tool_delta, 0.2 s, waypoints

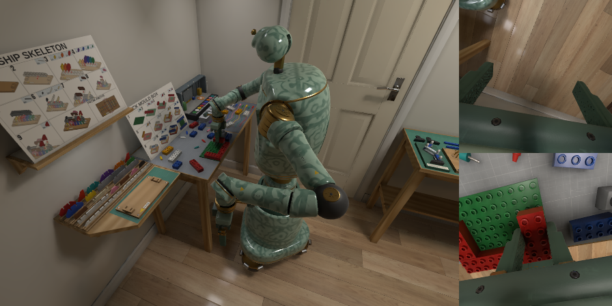R -63 740 1107, 0 100 0, 34 0 94, 31. L -10 709 480, 0 100 0, -18 0 -98, 110. Base. Camera 792, 0 61 79, 100 0 0

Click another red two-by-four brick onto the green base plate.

R499501515500500500469 L500500500 B500500500
